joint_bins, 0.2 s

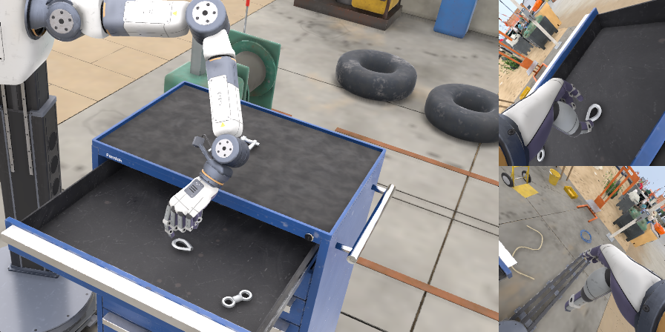R joints 109 15 -86 115 74 -96 98, 449 37 1198, 0 0 -100, 100 0 0, 96, tips 15 -12 123, 21 106 124, 4 106 125, -13 107 122, -28 104 102. L joints 12 100 -58 83 -17 45 74, 347 579 911, 0 0 -100, -69 72 0, 30, tips 15 -16 124, 15 -78 125, 6 -44 74, -10 -40 66, -22 -40 59. Torso joints 775. Base. Camera 1444 745 1835, -84 -2 -55, -10 99 12

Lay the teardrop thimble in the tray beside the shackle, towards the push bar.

128 128 128 129 128 128 128 255 128 128 128 128 128 128 128 128 128 128 128 128 128 128 128 126 119 127 122 127 125 124 81 128 128 128 128 128 128 128 128 128 128 128 128 128 128 128 128 128 128 128
